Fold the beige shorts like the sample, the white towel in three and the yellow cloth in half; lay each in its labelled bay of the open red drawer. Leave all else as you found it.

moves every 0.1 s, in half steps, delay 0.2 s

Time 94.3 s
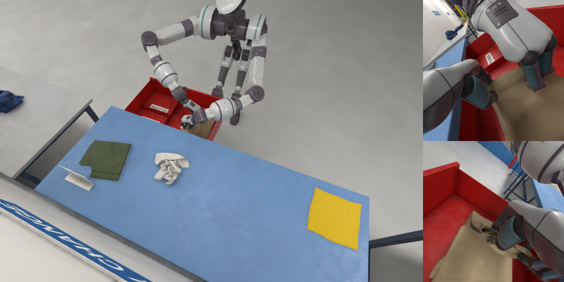C558 R463819515496600502591505458001t520552651i529573654m505573653e384716607 L451819487496600502591504458000t524447650i530425655m505428652e574770523

R470538512e500500500 L472540512
R474538510500500504500e500508500 L476540512500500504500
R476542510502500504500 L478540508500500504500
R480542508502500504500 L480544508502500504500
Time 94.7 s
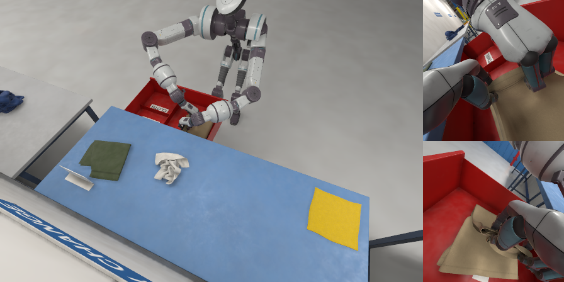C558 R457827517494600503591507458001t520552651i529573654m505573653e384717607 L445827489494600503591507458000t524447650i530425655m505428652e569773526

R482542508502500504500 L482544508502500504500
R486536506500500504500 L486536506
R490526506 L490524504500500504500
R494512502500500502500 L494512502
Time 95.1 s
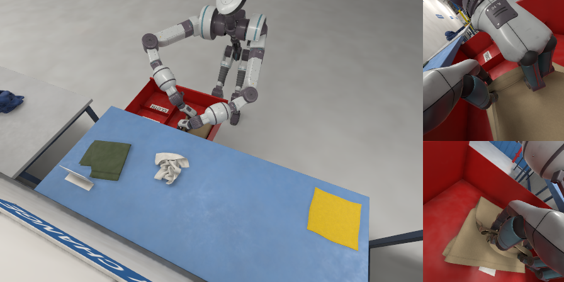C558 R453835519491600504590510458001t520552651i529573654m505573653e384720607 L441835491491600504590510458000t524447650i530425655m505428652e564777529

R498504500
hold
hold
hold
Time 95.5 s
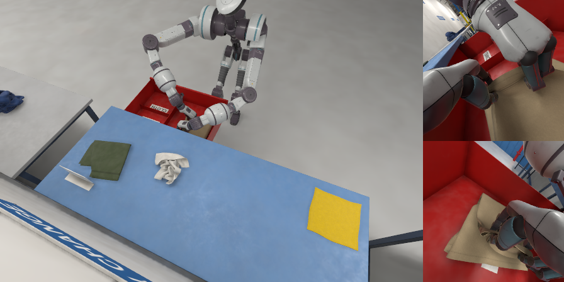C558 R453837519490599504590511458001t520552651i529573654m505573653e384721607 L440837491490599504590511458000t524447650i530425655m505428652e564778530

hold
R498498502 L498500502
hold
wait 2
R492504502500496500500 L496502502500496500500
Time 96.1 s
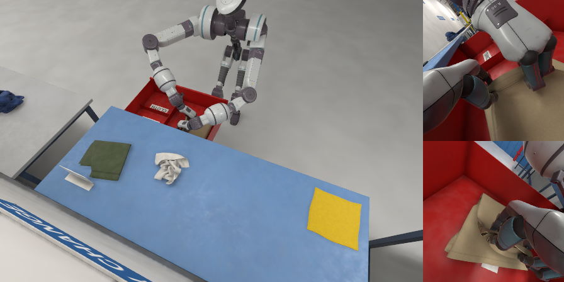C558 R452837519490599504590511458001t520552651i529573654m505573653e384721607 L440837491490599504590511458000t524447650i530425655m505428652e564778530

R482508506500494500500 L490506502500492500500
R478510508502492500500 L488510504500492500500
R478510508502492502500e500498500 L490508504502492502500
R478512506500492502500e502488494 L490508504500492502500
R480510506500494502500e500490496 L492508502500492502500e504502500
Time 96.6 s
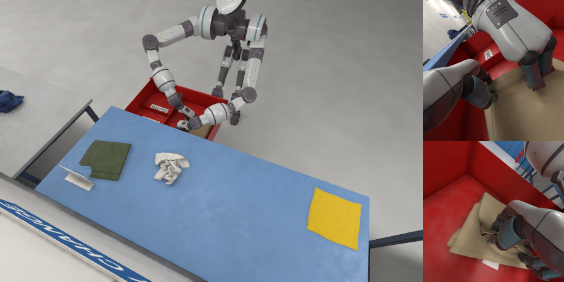C558 R449838520490599504592511463001t520552651i529573654m505573653e384722608 L438838492490599504592511462000t524447650i530425655m505428652e563780531

L494506502
R494500502500498500500
hold
hold
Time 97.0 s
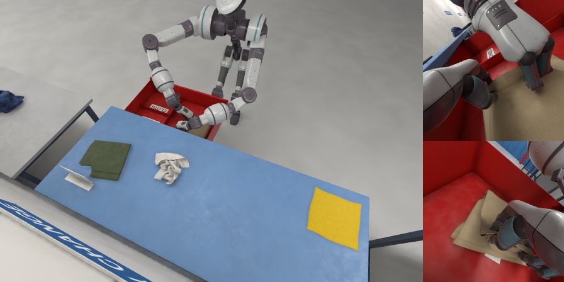C558 R446840521489599504593512466001t521552651i529573654m505573653e384721608 L437840492489599504593512467000t524447650i530425655m505428652e564780531

hold
R498500500t503518493i500485495m501494498 L498500500t501484494i499517494
R496500502t503516494 L496500502t500485494m501504499
R494500502t503511496i500489497m500496499 L494500502t500491497i499513496m501502500
R494500502t501499500i500496499m500499500 L496500502t499503501i500506498m500499501
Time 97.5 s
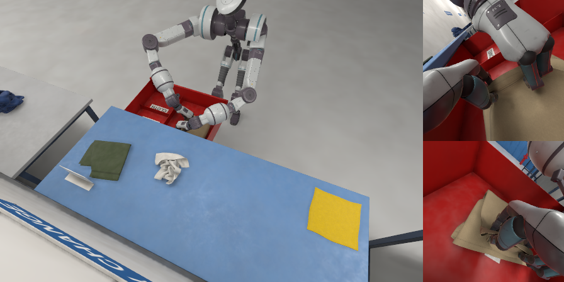C558 R445840521489599504593512466001t521551651i529573654m506573653e384721608 L436840492489599504593512466000t524447650i530425655m505428652e563780531

R494498502t501490502i501503500m500503501 L496498502t498512502i500499499m500496501
R494498502i501501500m500501501 L494498502t498512503i501500500m500497501
Rt501488502i501505501m500505501 L494498502t498514502i500495500m500494501
R496500502t500495501i500502500m500502500 L494500502t499506501i500498500m500498500
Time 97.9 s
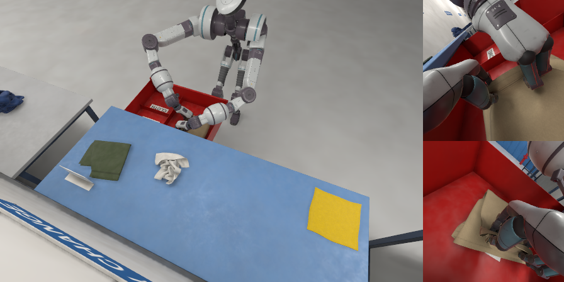C558 R444840522489599504593512466006t521547652i529573654m506574654e383721609 L436840493489599504593512466004t523451652i530426654m506427654e563780531

R494500502t500495500i500505500m500504500 L494500502t500505500i500495500m500496500
R494500502t500501500i499500500m500500499 L494500502t501500500i500499500m500499500
R494500500t500497500i500503500m500503500 L496498502t501503500i500496500m500496500
R494500502t500499500i500501500m500501500 L496498502t500501500i500499500m500499500
